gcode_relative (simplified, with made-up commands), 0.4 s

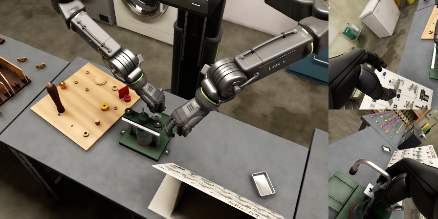R 448 63 196, -1 -1 -100, 0 100 -1, 14, tips 12 24 104, 20 50 106, 6 51 105, -9 35 47, -18 35 43. L 559 206 320, 0 0 -100, -76 64 0, 50, tips 12 -8 104, 20 -70 106, 5 -71 105, -8 -34 56, -18 -33 50. Base. Camera 964 340 985, -53 -25 -81, -45 89 2

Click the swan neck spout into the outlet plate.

T1 G91 G1 X-0.1 Y2.4 Z-6.2 A0.0 B0.0 C0.0 S0.1
T2 G91 G1 X-0.2 Y-0.2 Z0.1 A0.0 B0.0 C0.0 S49.6
